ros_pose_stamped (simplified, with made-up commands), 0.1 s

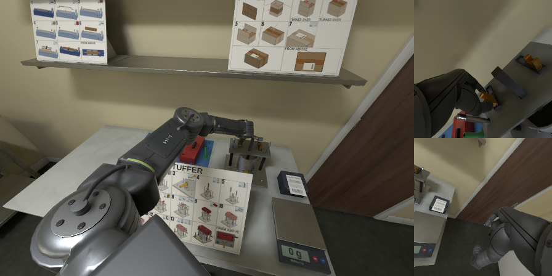R 495 -270 495, -1 0 -100, 100 0 -1, 29, tips 13 10 91, 13 68 91, 6 36 62, -8 34 55, -18 33 50. L 702 302 216, 5 11 -99, -87 -48 -9, 10, tips 14 -24 104, 13 -55 105, 6 -38 53, -9 -36 47, -18 -35 43. Base. Head 41 40. Camera 119 55 758, 58 49 -65, 65 -76 0
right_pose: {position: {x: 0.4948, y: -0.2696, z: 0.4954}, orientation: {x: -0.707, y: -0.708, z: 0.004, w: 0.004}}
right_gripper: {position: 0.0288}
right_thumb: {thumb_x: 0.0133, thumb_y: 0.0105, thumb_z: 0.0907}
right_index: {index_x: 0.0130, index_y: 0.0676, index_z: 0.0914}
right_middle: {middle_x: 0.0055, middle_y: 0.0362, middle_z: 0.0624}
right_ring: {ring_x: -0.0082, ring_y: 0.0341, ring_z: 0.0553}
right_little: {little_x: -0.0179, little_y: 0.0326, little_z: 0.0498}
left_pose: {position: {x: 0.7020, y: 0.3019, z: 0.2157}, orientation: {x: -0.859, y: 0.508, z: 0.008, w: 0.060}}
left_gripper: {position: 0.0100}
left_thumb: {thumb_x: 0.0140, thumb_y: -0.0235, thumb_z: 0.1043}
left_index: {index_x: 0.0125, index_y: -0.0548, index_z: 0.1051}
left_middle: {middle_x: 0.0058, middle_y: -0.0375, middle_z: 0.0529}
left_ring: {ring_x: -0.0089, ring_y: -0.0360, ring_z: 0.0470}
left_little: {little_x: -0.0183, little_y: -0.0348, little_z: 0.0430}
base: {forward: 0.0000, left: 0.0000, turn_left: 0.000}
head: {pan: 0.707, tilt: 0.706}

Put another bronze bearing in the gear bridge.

right_pose: {position: {x: 0.4948, y: -0.2694, z: 0.4954}, orientation: {x: -0.707, y: -0.708, z: 0.004, w: 0.003}}
right_gripper: {position: 0.0293}
right_thumb: {thumb_x: 0.0126, thumb_y: 0.0103, thumb_z: 0.0905}
right_index: {index_x: 0.0131, index_y: 0.0675, index_z: 0.0914}
right_middle: {middle_x: 0.0055, middle_y: 0.0362, middle_z: 0.0625}
right_ring: {ring_x: -0.0083, ring_y: 0.0340, ring_z: 0.0546}
right_little: {little_x: -0.0177, little_y: 0.0326, little_z: 0.0495}
left_pose: {position: {x: 0.7017, y: 0.3037, z: 0.2118}, orientation: {x: -0.861, y: 0.507, z: -0.010, w: 0.042}}
left_gripper: {position: 0.0000}
left_thumb: {thumb_x: 0.0144, thumb_y: -0.0384, thumb_z: 0.0995}
left_index: {index_x: 0.0147, index_y: -0.0403, index_z: 0.1011}
left_middle: {middle_x: 0.0058, middle_y: -0.0376, middle_z: 0.0529}
left_ring: {ring_x: -0.0091, ring_y: -0.0363, ring_z: 0.0469}
left_little: {little_x: -0.0177, little_y: -0.0340, little_z: 0.0436}
head: {pan: 0.705, tilt: 0.706}
